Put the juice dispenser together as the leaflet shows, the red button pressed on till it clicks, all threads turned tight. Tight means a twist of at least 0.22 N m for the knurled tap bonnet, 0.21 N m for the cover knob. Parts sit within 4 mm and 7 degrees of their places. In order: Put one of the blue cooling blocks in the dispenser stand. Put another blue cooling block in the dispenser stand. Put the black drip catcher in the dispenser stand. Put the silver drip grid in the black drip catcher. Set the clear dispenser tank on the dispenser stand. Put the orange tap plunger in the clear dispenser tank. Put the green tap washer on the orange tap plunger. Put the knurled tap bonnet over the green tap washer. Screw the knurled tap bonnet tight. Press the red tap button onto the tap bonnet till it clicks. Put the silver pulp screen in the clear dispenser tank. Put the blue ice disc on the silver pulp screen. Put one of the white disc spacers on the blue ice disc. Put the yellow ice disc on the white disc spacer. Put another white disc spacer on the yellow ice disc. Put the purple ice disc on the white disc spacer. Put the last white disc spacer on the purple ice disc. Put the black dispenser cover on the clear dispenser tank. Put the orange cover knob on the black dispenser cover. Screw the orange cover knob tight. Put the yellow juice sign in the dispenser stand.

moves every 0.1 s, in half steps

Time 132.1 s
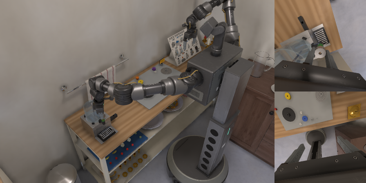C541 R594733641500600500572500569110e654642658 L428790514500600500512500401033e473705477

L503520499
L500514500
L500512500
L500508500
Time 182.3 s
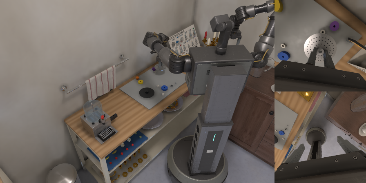C541 R670733633500600500600500503110e725642606 L545813689500600500549500587023e518716641

L431442444
L430442443497502501500
L429444445
L429442448500504500500
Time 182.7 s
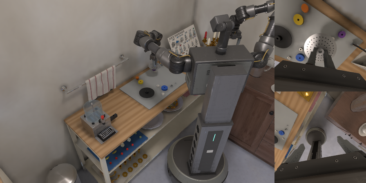C541 R670733633500600500600500503110e725642606 L528799676500600500550500586023e501707631

L435446449e439464444
L442450454e446462444
L452460460e461476457
L462468470497502501500e470486465
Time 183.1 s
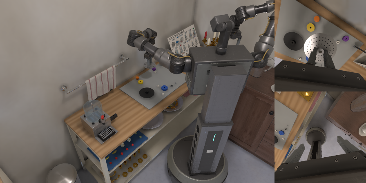C541 R670733633500600500600500503110e725642606 L517790667500600500551500586023e489700619

L472478481e479488474
L482486488
L493492493500500500500
hold
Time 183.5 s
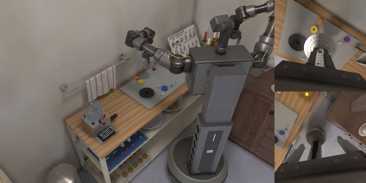C541 R670733633500600500600500503110e725642606 L513787665500600499552500585023e486698615

hold
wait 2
B500500503
B500500512
B500500525
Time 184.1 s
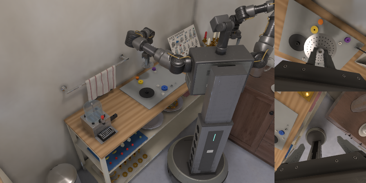C541 R669733634500600500600500504110e724642607 L512787664500600499551501586023e485698614

L497500498 B500500539
R496498499 B500500551
L494500498 B500500561
R496500499 L497500498 B500500568
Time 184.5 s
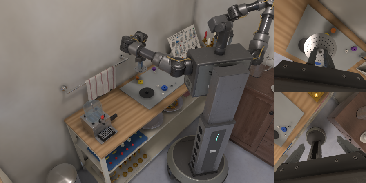C541 R655733640500600500598500518110e713642621 L495787647500600499538500592023e475698593

B500500574
L501498498 B500500577
B500500575
B500500574
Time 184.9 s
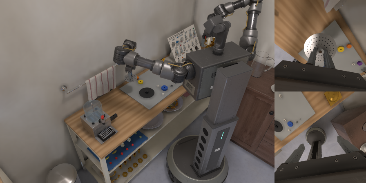C541 R631733644500600500592500539110e692642640 L474787615500600500517500599023e467698559

B500500569
B500500563
B500500554
B500500543
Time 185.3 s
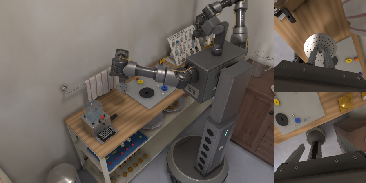C541 R611733644500600500583500556110e672642651 L462787586500600500498500600023e466698529

B500500530
R504500501 L502498504 B500500517
R506500502 L503498507
hold
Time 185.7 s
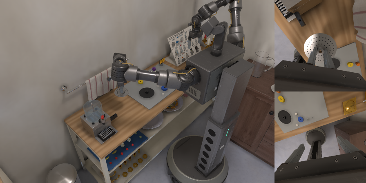C541 R605733643500600500579500561110e665642654 L460787576500600500492500600023e467698520

hold
hold
L499500497
hold
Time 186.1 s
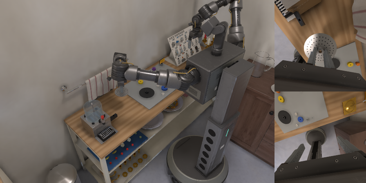C541 R605733643500600500579500561110e666642654 L460787577500600500492500600023e467698520

hold
hold
L487490484
L471482464
